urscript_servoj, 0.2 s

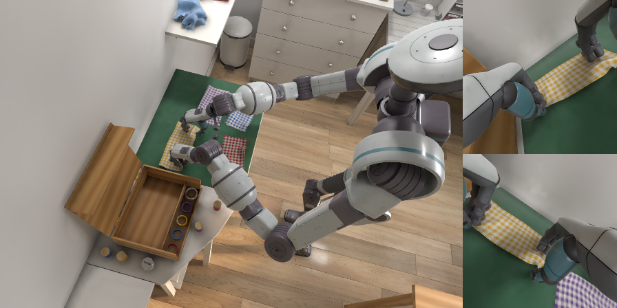R joints 48 23 -45 95 13 -71 42, 752 -52 27, 5 2 -100, 100 7 5, 46, tips 21 24 153, 30 91 154, 6 92 154. L joints 39 22 -31 98 9 -70 33, 745 127 22, 8 0 -100, -100 2 -8, 0, tips 21 -47 154, 30 -63 155, 6 -61 154. Torso joints 521. Base. Camera 440 741 1328, 7 -49 -87, -95 -29 9
servoj([0.8449, 0.3977, -0.7804, 1.6600, 0.2201, -1.2411, 0.7343]) # right
rq_move(155) # right
set_thumb([0.021, 0.024, 0.153]) # right
set_index([0.030, 0.091, 0.154]) # right
set_middle([0.006, 0.092, 0.154]) # right
servoj([0.6841, 0.3814, -0.5389, 1.7180, 0.1550, -1.2277, 0.5727]) # left
rq_move(255) # left
set_thumb([0.021, -0.047, 0.154]) # left
set_index([0.030, -0.063, 0.155]) # left
set_middle([0.006, -0.061, 0.154]) # left
set_torso([0.521])
set_base([0.000, 0.000, 0.0000])

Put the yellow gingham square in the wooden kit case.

servoj([0.8464, 0.3960, -0.7812, 1.6518, 0.2268, -1.2452, 0.7295]) # right
servoj([0.6832, 0.3812, -0.5397, 1.7156, 0.1530, -1.2245, 0.5729]) # left
set_thumb([0.022, -0.059, 0.150]) # left
set_index([0.029, -0.055, 0.152]) # left
set_middle([0.006, -0.058, 0.153]) # left
